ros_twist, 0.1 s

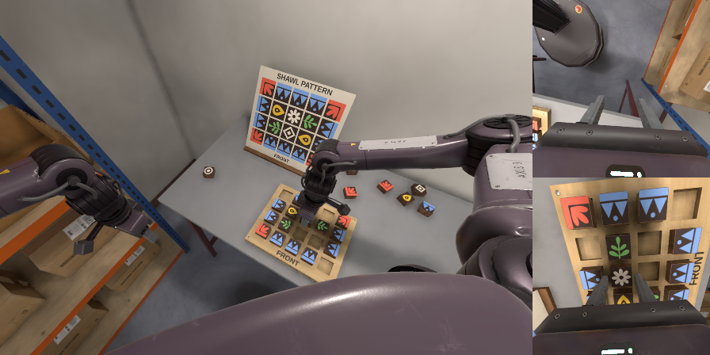R 392 -246 849, 0 0 -100, -69 72 0, 46. L 434 243 943, 0 0 -100, 59 80 0, 60. Base. Camera 126 -21 1517, 56 -17 -81, -28 -96 0

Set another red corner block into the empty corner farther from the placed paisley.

right_twist: {linear: {x: 0.017, y: -0.093, z: 0.051}, angular: {x: 0.00, y: 0.00, z: -0.17}}
right_gripper: {position: 0.060}
left_twist: {linear: {x: 0.000, y: 0.000, z: 0.000}, angular: {x: 0.00, y: 0.00, z: 0.00}}
left_gripper: {position: 0.060}
cmd_vel: {linear: {x: 0.000, y: 0.000}, angular: {z: 0.00}}
